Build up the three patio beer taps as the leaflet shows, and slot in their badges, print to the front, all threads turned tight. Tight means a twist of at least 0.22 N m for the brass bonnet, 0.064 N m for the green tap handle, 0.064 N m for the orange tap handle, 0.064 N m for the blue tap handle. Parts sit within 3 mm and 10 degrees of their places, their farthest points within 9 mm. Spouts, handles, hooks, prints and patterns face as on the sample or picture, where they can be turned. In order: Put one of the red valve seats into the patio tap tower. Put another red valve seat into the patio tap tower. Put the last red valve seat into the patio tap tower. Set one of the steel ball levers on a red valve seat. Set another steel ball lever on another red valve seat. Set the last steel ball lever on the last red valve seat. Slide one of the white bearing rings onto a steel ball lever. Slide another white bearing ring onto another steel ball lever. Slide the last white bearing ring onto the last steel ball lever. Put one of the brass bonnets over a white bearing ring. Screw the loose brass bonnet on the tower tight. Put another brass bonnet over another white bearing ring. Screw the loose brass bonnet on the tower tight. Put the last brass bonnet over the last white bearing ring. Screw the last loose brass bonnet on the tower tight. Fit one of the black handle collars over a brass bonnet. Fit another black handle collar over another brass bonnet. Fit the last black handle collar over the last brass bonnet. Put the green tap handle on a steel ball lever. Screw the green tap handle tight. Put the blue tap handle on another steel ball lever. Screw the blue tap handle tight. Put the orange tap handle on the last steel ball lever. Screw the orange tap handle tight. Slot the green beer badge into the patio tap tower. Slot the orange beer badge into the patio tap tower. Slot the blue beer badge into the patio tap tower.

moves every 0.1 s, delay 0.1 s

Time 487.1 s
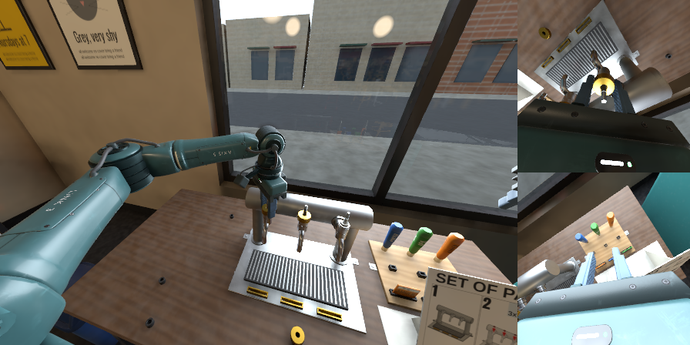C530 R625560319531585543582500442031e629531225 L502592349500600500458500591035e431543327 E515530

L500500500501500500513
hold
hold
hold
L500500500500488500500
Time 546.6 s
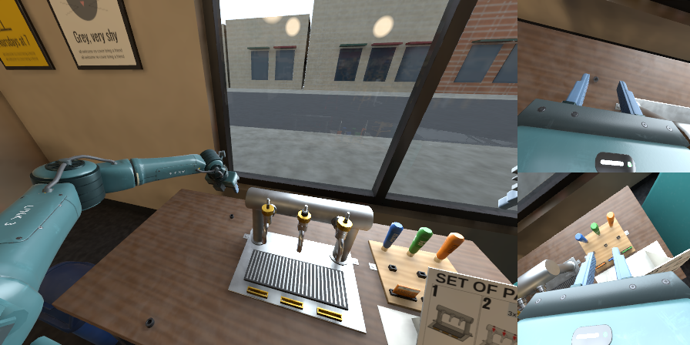C530 R625560319531585543582500442031e629531225 L464616402513586549596500474051e410552321 E515530

L496552509
L498549506
L499542503
L500531501
L500519500
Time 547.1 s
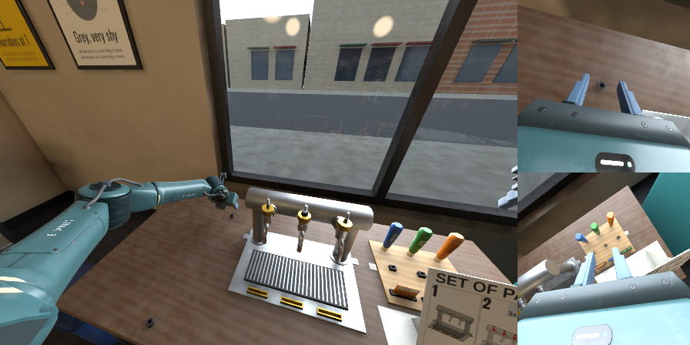C530 R625560319531585543582500442031e629531225 L462641406513586549597500474051e418565322 E515530

L500508500
hold
hold
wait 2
L502501499500500500484
L504503498e503498501
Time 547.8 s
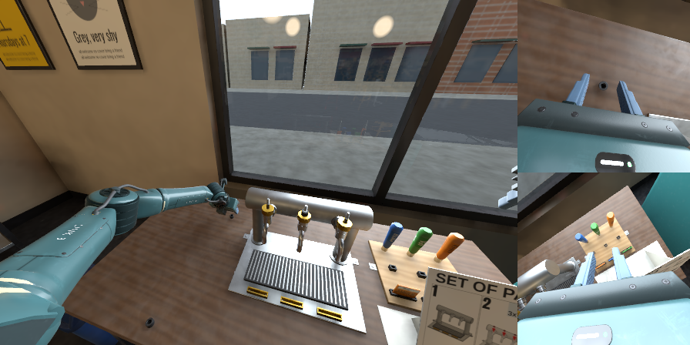C530 R625560319531585543582500442031e629531225 L462644406513586549597500474050e419566322 E515530

L503508498
L501510500
L500511500
L500508500
L500508500
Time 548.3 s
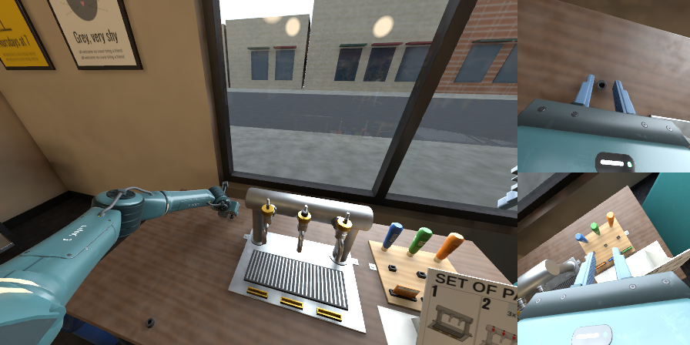C530 R625560319531585543582500442031e629531225 L463649406513586549597500474035e421568322 E515530

L500507500
L500504500
hold
hold
L500500500500500500474
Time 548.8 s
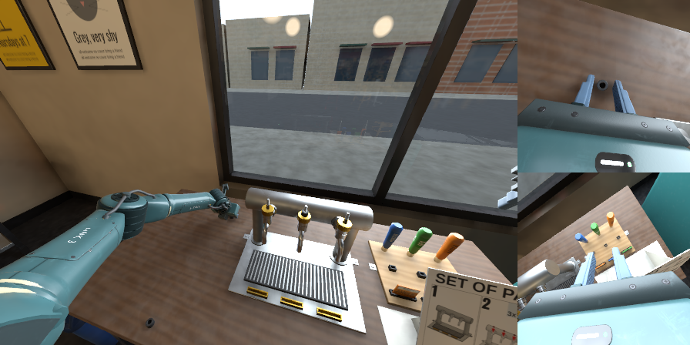C530 R625560319531585543582500442031e629531225 L463651406513586549597500474035e422569322 E515530

hold
hold
hold
hold
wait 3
L500494500
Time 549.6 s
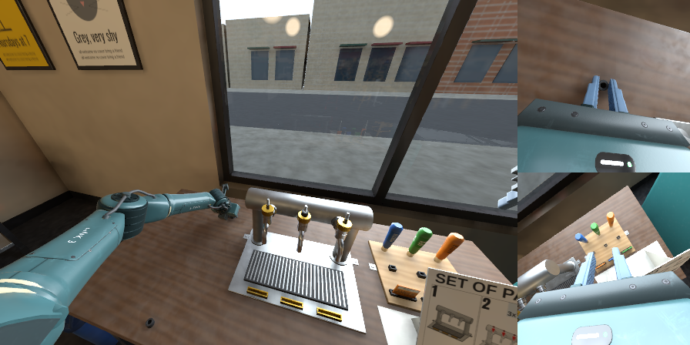C530 R625560319531585543582500442031e629531225 L463651406513586549597500474018e422569322 E515530

L500485500500501500500
L500471499500502500500
L500459497500504500500
L501451493500505500500
L503448490500506500500
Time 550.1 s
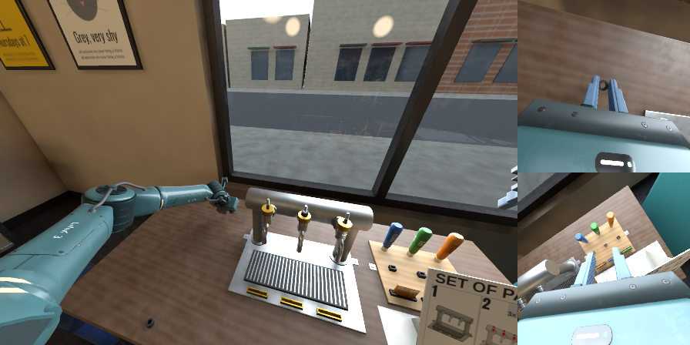C530 R625560319531585543582500442031e629531225 L463637405515586549595501470018e414560321 E515530

L505447487499506500500
L508448485499507500500e483473495
L512450482500507500500
L515452479500507500500
L519454477500507500500
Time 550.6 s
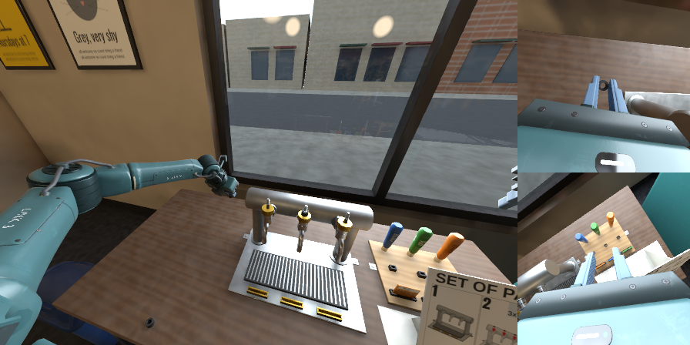C530 R625560319531585543582500442031e629531225 L468609397521586547591501459018e404547318 E515530

L524457476499507500500
L529461474499507500500
L532464473500506500500
L535468472500506500500e511481504
L537471471500506500500e516481506
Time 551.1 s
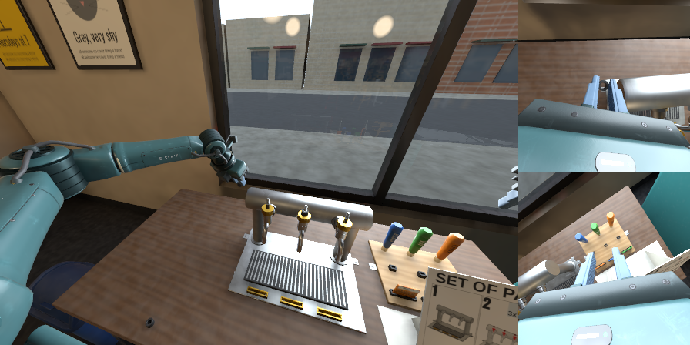C530 R625560319531585543582500442031e629531225 L483587383526586543585501448018e406538319 E515530

L540475470499505500500
L542479470
L543482471500501500500
L544485471
L545488471
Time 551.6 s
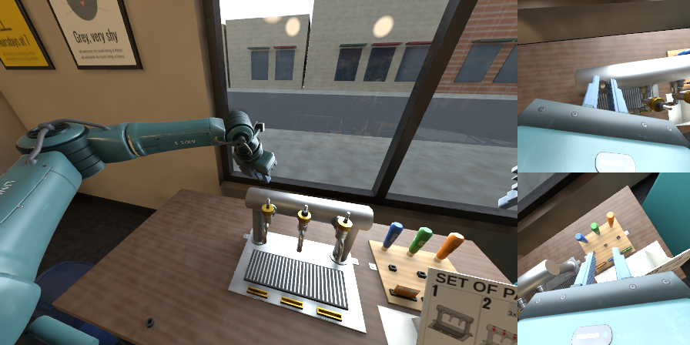C530 R625560319531585543582500442031e629531225 L505575367528587541582501443018e419530323 E515530

L546490471
L546492471e540489505
L546494471500501499500e542488502
L546496471
L546499471
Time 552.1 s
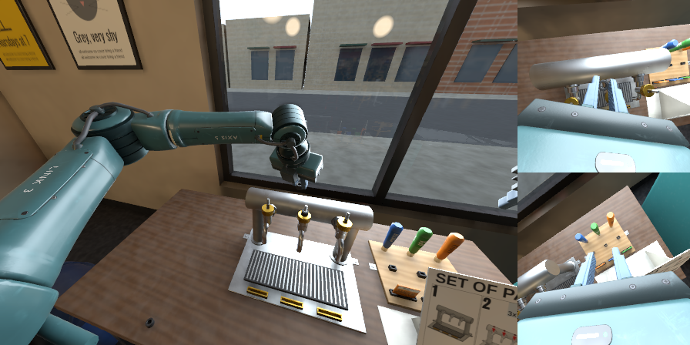C530 R625560319531585543582500442031e629531225 L530570351529586542582501442018e441524325 E515530

L546500472
L544502473
L535504477
L524506483
L512509492
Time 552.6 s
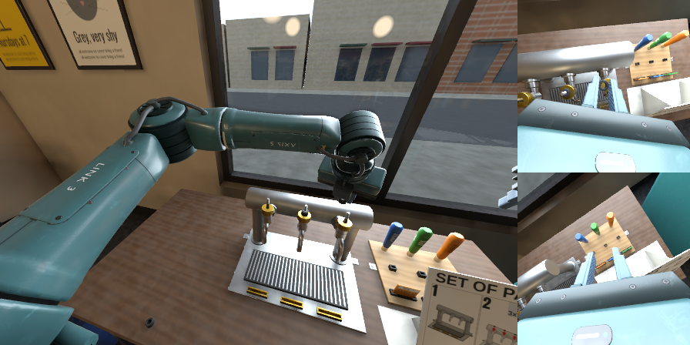C530 R625560319531585543582500442031e629531225 L551571337529586542582501442018e462524322 E515530

L504512498
L500509500
hold
hold
hold
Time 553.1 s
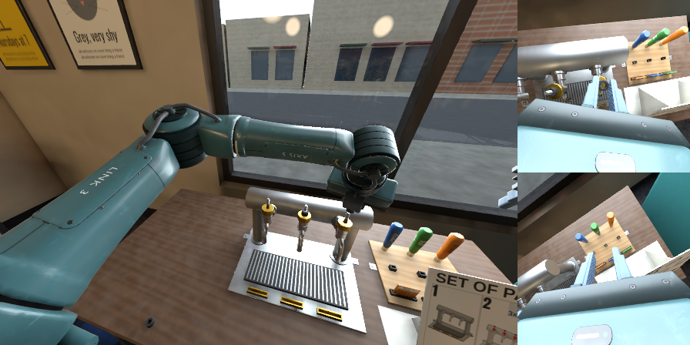C530 R625560319531585543582500442031e629531225 L553575336529586542582501442018e463525323 E515530

hold
L500501502
L500502503
L500504502
L500506501
L500509500
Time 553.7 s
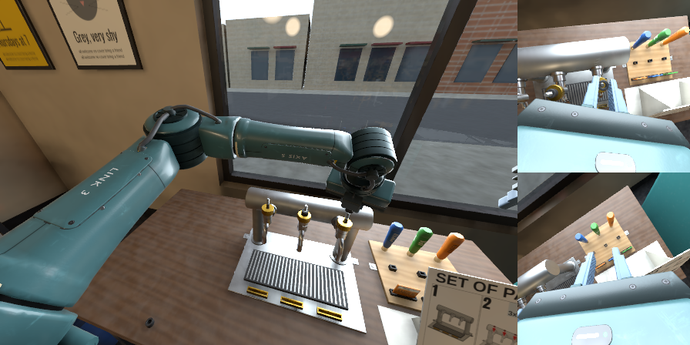C530 R625560319531585543582500442031e629531225 L553577337529586542582501442018e463526323 E515530

L500512500
L500513500
L500512500
L500512499
L500512499
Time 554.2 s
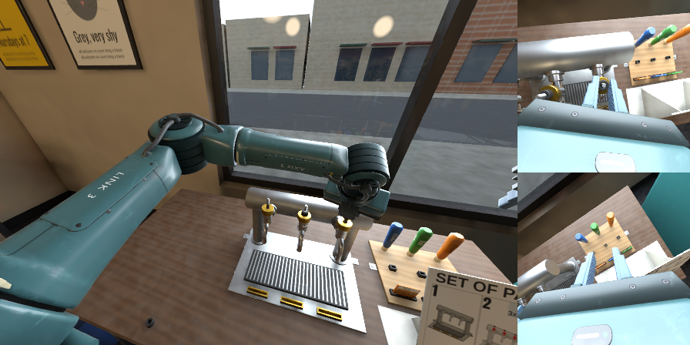C530 R625560319531585543582500442031e629531225 L553583337529586542582501442018e464530324 E515530

L500510500
L500506500
L500503500
hold
hold
L500503500499500500514
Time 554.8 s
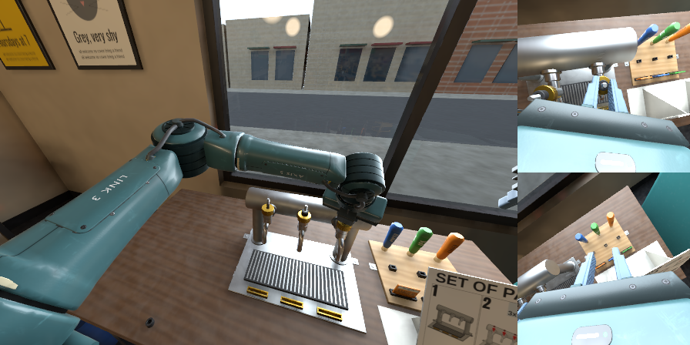C530 R625560319531585543582500442031e629531225 L554586337529586542582501442018e464531324 E515530

hold
hold
hold
hold
hold
L500493500
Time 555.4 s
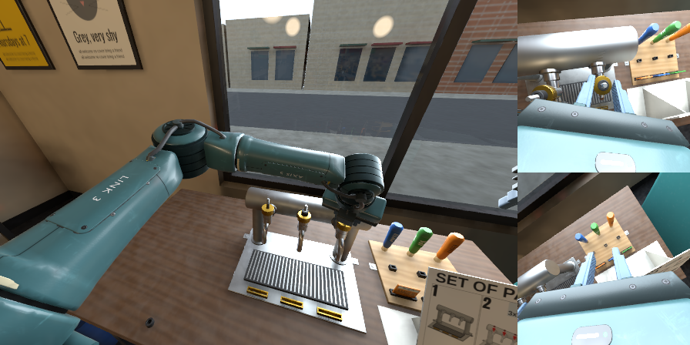C530 R625560319531585543582500442031e629531225 L553586337529586541582500442032e464531324 E515530

L499486500
L499478500e499485497
L497474501
L487476504500499500500
L474482509500498501500
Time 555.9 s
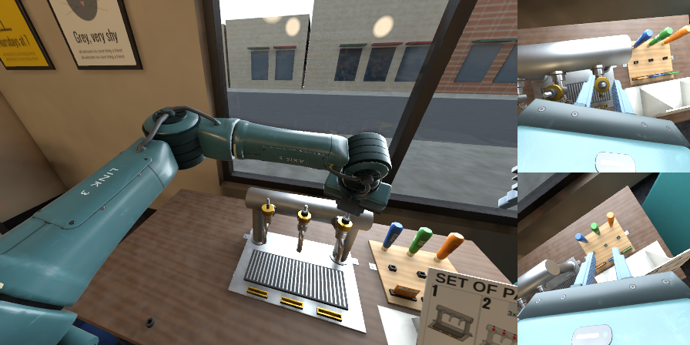C530 R625560319531585543582500442031e629531225 L551576338529586541582500443032e460525323 E515530

L461485513500496500500
L452487515500494500500
L448489516500492500500
L448490516501491500500
L447492516501490500500
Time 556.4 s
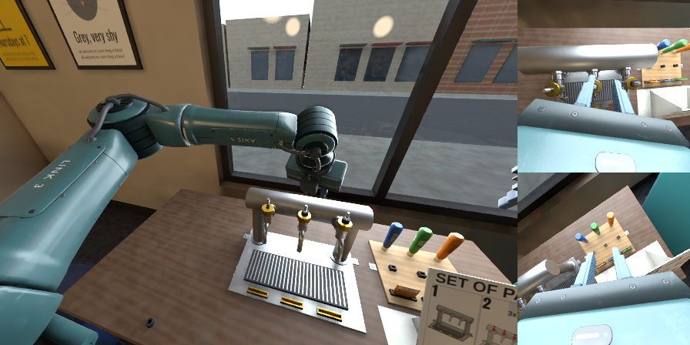C530 R625560319531585543582500442031e629531225 L526569345524586545588500453032e438522325 E515530

L447493516500490500500
L447493516500490500500e458499491
L447494515500490500500e458498488
L446494515500489500500
L446494515501489500500
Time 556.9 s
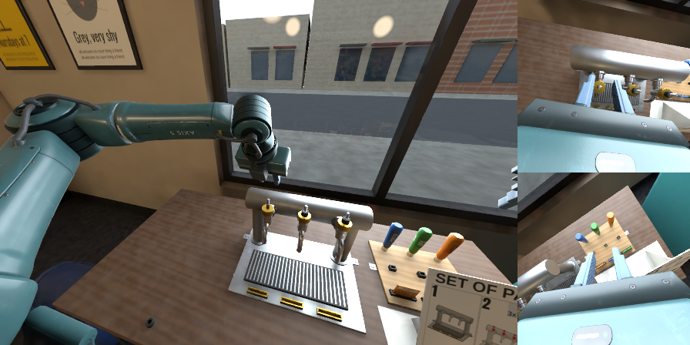C530 R625560319531585543582500442031e629531225 L497565353516585549595500470032e414523319 E515530

L446495515501489501500
L447495515500489501500
L446495515500490500500
L446495515501490500500e467508478
L446495514501490500500e471506477
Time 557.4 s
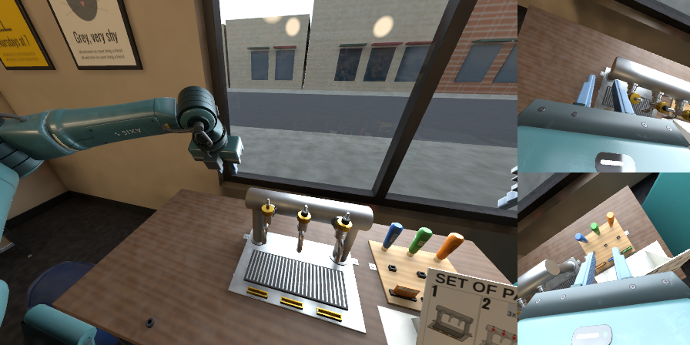C530 R625560319531585543582500442031e629531225 L468563361506585552599500489032e394527309 E515530

L447496514500490501500
L446496515500491501500
L447496516501491500500
L450496514501492500500
L456497512500494501500
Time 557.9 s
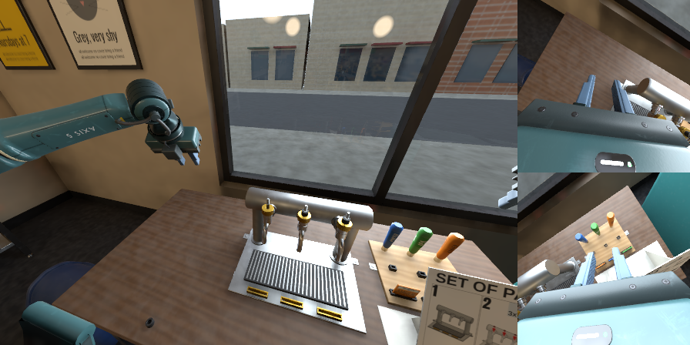C530 R625560319531585543582500442031e629531225 L439560369497585553600500506032e382533297 E515530

L468498509500497501500
L481499506
L492499503
L498499501
hold
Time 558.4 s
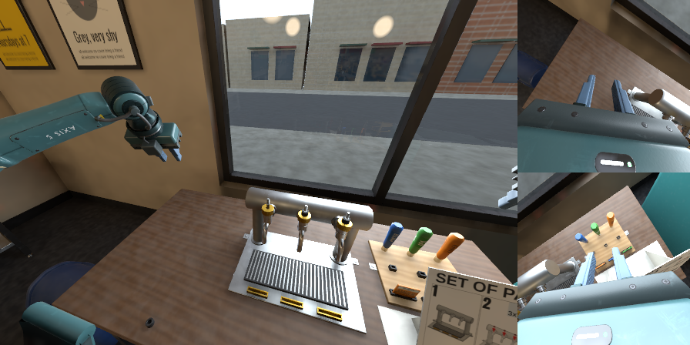C530 R625560319531585543582500442031e629531225 L429560372495585553600500508032e379535294 E515530

L500500500
hold
B499499505
B496497513
B493495523
B491494532
B488492540
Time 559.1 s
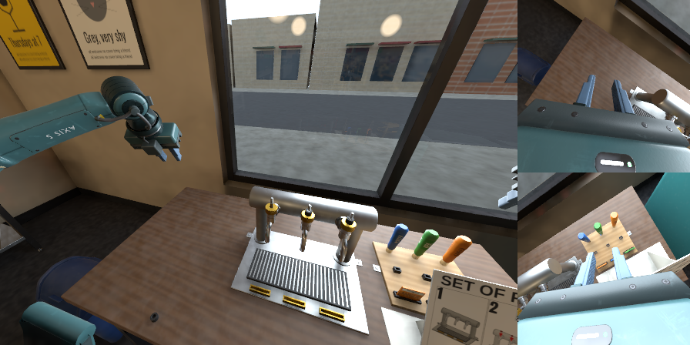C530 R625560319531585543582500442031e629531226 L429560372495585553600500508032e378535292 E515530

B486490548
B484488556
B482487563
B481486568
B480485573
